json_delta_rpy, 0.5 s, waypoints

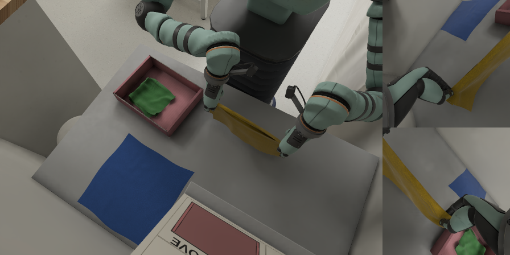R 367 36 943, -35 -2 -94, 93 7 -35, 0, tips 11 36 102, 14 46 104, 4 46 104. L 375 261 955, -32 0 -95, -95 -1 32, 0, tips 15 -38 102, 14 -49 105, 4 -43 103. Base. Camera 674 181 1598, -28 -23 -93, -57 82 -3

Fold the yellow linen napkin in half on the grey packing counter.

{"right": {"position": {"x": -37.3, "y": -2.0, "z": -13.9}, "rotation": {"roll": -0.5, "pitch": 4.0, "yaw": 0.2}, "thumb": {"thumb_x": 4.7, "thumb_y": 20.1, "thumb_z": -10.0}, "index": {"index_x": 2.1, "index_y": -14.6, "index_z": -6.2}, "middle": {"middle_x": 0.4, "middle_y": -6.2, "middle_z": -3.0}}, "left": {"position": {"x": -45.0, "y": -3.5, "z": -8.1}, "rotation": {"roll": -0.5, "pitch": 4.9, "yaw": 0.7}, "thumb": {"thumb_x": 1.3, "thumb_y": -17.2, "thumb_z": -9.7}, "index": {"index_x": 3.2, "index_y": 18.3, "index_z": -8.0}, "middle": {"middle_x": 0.4, "middle_y": 4.8, "middle_z": -2.7}}}
